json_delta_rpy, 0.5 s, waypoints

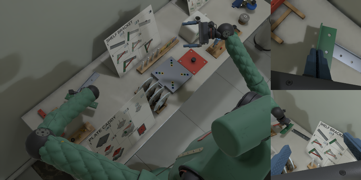R 575 -485 447, 72 63 -29, 69 -64 35, 110. L 826 104 86, 45 23 -86, 45 -89 0, 3. Base. Camera 202 462 1649, 24 -38 -89, -72 -69 10

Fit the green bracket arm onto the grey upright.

{"right": {"position": {"x": -0.2, "y": 0.8, "z": 0.5}}, "left": {"position": {"x": 1.1, "y": -12.8, "z": -16.0}, "rotation": {"roll": -0.2, "pitch": -0.3, "yaw": -18.0}, "grip": 0.00}, "base": {"forward": 0.0, "left": -0.4, "turn_left": 0.0}}
